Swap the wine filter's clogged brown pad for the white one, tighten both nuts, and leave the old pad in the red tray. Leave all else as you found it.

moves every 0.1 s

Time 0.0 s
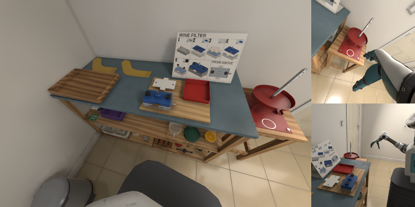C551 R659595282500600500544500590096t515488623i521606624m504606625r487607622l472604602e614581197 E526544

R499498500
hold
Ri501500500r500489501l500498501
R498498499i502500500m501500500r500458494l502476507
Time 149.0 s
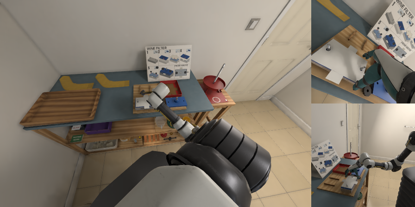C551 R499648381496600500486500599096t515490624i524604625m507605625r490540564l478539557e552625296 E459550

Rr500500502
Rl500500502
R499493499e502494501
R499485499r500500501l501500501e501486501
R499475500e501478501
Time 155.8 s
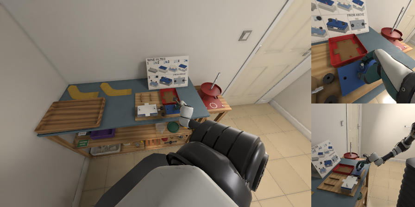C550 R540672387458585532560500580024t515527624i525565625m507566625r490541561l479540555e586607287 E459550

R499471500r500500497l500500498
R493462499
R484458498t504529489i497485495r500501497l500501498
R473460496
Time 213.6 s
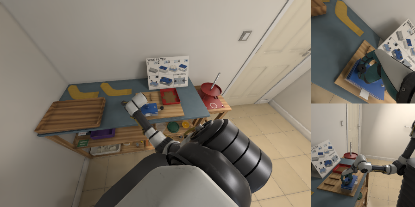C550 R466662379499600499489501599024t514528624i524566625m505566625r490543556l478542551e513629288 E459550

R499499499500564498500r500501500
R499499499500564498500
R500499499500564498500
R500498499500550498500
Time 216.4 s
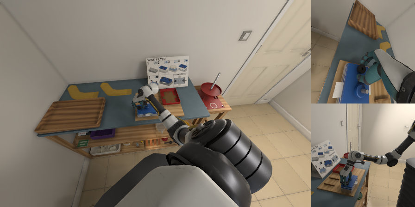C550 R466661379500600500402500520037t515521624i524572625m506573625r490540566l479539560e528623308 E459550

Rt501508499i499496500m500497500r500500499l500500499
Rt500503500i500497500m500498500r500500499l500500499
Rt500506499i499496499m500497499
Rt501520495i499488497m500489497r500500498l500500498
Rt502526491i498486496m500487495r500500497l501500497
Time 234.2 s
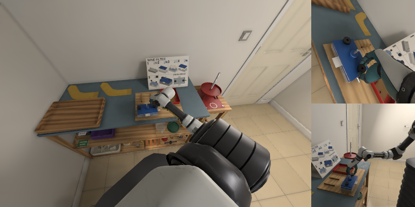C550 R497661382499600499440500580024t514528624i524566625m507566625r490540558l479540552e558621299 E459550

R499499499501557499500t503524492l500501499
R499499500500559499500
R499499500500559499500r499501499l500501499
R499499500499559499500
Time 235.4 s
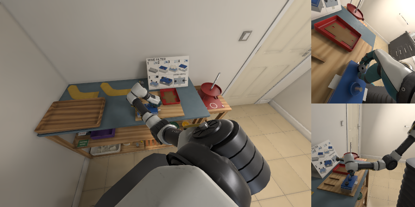C550 R497661383500600501600500508024t514527624i523566625m507566625r490543556l478542551e507618308 E459550

hold
hold
Rt503514497i499494499m499493498
R500499499500495500500t500501500i500499500m500499500
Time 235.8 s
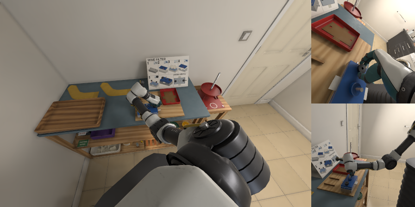C550 R497661383500600500600500506024t514527624i524566625m506566625r490543556l478542551e506618309 E459550

R500499499500478501500t500498500i500502500m500502500
R500499498500458501500t500497500i500504500m501504500
R500499498500445500500t500495500i500506500m500506500r500499502l500499501
R500499498500442499500t500495500i500504500m500505500r500498504l500498504
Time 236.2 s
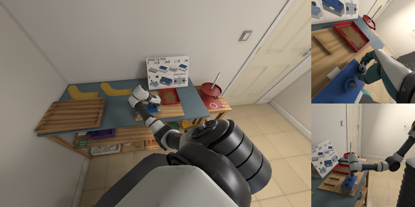C550 R497661383499600500588501548032t514523624i524571625m507571625r490543556l478542551e513625300 E459550

R500498499500441500500t500497500m500502500r500497505l501497504
R500498499500442500500t501499500r500499506l501499505
R500498499501442501500
R500499499501442501500r500501503l500500503
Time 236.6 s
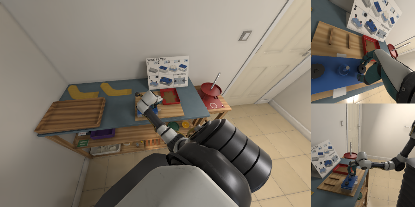C550 R497661383501600499530501595037t515520624i524572625m507573625r490541563l479540557e530630292 E459550

R499498499501442501500r500500502
R499498499500442501500l500500502
R499498499500442501500r500499501
R500498499499443501500r500499501
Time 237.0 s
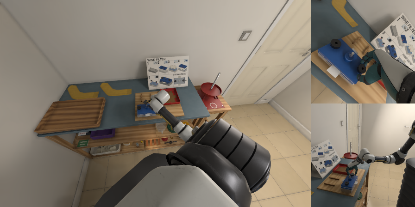C550 R497661383501600500456500590037t515520624i524572625m507573625r490541565l478539559e552625296 E459550

R499498499500446501500
R500498499499449501500r500500501
R499498500499449501500
R500498500499449501500
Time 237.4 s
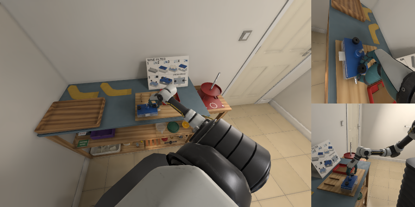C550 R497661382501600500409501541037t515520624i524572625m507573625r490540566l478540559e562615307 E459550

R499497500499456501500
R499497499499473501500
R499497499
hold
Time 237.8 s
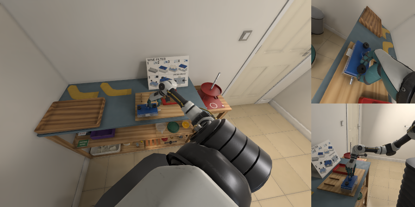C550 R496661382500600500400500502037t515520624i524572625m507573625r490540566l478540559e558612314 E459550

hold
hold
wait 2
R500499499
hold
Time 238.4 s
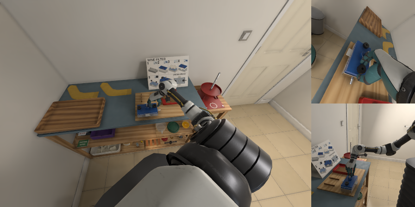C550 R497661382500600500400500502037t515520624i524572625m507573625r490540566l478540559e558612314 E459550

hold
R500498499t500505500i500496500m500495500
hold
Rt500505500i500496500m500495500
Rt500504500i500496500m500496500
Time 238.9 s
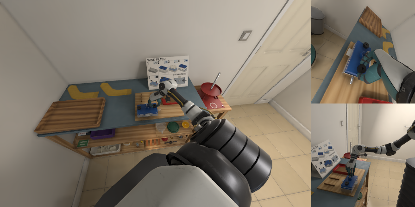C550 R497661382500600500400500502028t515525624i524568625m507568625r490540566l478540559e558612315 E459550

Rt500501500i500501500m500499500
Rt501511497i499496499m500495498r500500498l501500499
Rt502520494i499492498m499491496r500500497l501500497
Rt502525492i499489497m499488495r500500497
R499498499500507500500t502523492r500500497l500500497
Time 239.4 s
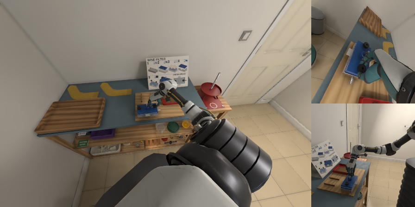C550 R497661382500600499400500502025t515527624i524567625m506567625r490540563l479540557e558611314 E459550

R499498499500524500500t502524492i499488497m500487495r500500497
R500498499501540500500r500500497l500501498
R500498499501549500500r500500497l501501498
R499499499501551500500
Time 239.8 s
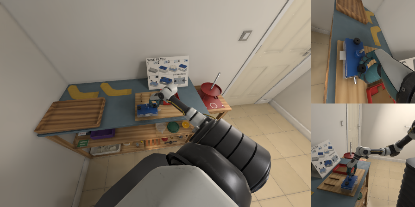C550 R497661382500600500414500550024t515528624i525567625m507567625r490540559l479541554e563614307 E459550

R499499499500552500500r500501497l500501498
R499499499500554500500
R499499499500556499500
R499499499500558499500r500501499l500500498
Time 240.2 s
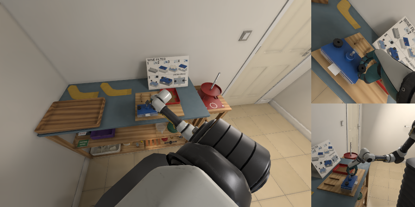C550 R497661382499600500467500594024t515527624i525566625m507567625r490541557l478541552e553625296 E459550

R499499500500558499500
R500499500500559499500
R500499500500558499500t503524492m499488496r499501499
R500499499499558499500
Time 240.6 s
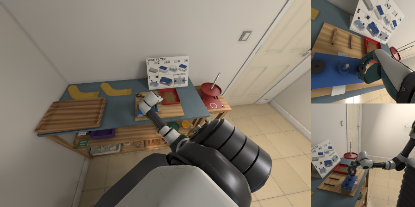C550 R497661383499600500541500591024t515527624i524566625m506566625r490542556l478541551e531630292 E459550

R500499499499559499500
R500499499499560499500t502522493i498490497m499490496r500501500
R500499499499559499500i498491497
R500499499499559499500t502521494m500491497
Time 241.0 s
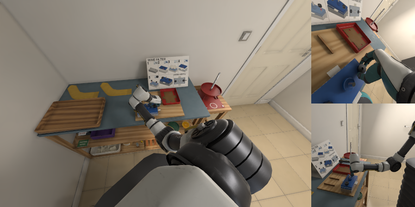C550 R497661383499600501593501537024t516527624i524566625m506565625r490543556l478541550e513625301 E459550

R500498499499545499500
R500498499499525499500t502523492m500490496
hold
hold
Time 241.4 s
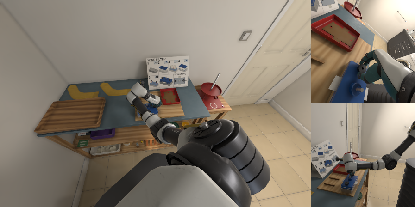C550 R497661382500600500600500506024t515527624i524566625m506566625r490543556l478541550e506618308 E459550

hold
Rt501511497i499495499m500495498
R501498498500496500500t500499500i500501500m500501500
R500499498500478500500t500498500i500502500m500503500
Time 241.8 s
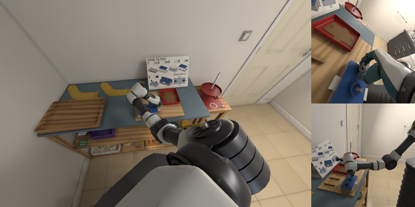C550 R497661382500600500600500510028t515524624i524567625m506567625r490543556l478541550e507618308 E459550

R500499498500458500500t500496500i500504500m500504500
R500499498500445500500i500504500m500504500
R500498498500442500500t500497500i500502500m500504500r500499501l500499501
R500498499500441500500i500502500r500500503l500499503
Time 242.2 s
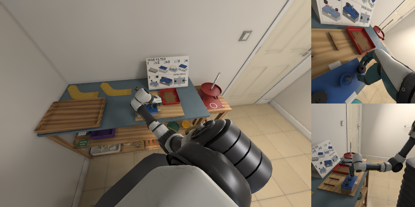C550 R497661382500600499571500571035t515521624i524571625m506572625r490542557l478541551e517627297 E459550

R500498499500442500500r500499504l501498506
R500498499501442501500
R500498499501442501500r500497504
R499498499500441501500i500501500r500498504l500500502
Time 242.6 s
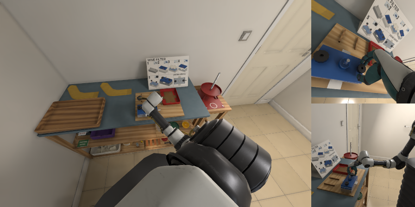C550 R497661383501600500502500600037t515521624i524572625m506573625r490540562l479539557e536630291 E459550

R499498499500442501500l500500502
R499499499500442501500r500500502
R499499499500443501500r500500502l500500502
R499498500499446501500
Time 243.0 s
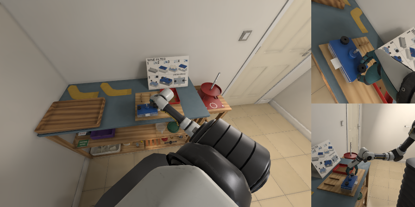C550 R497661382501600501433500574037t515521624i524573625m506573625r490540565l478539559e557622298 E459550

R499498500499449501500
R499497500499449501500
R499498500499449501500
R499497500499456501500
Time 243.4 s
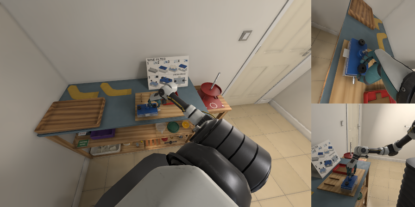C550 R497661382501600501402501517037t515521624i524573625m506573625r490540566l478539560e561613310 E459550

R499497500499473502500
hold
hold
hold
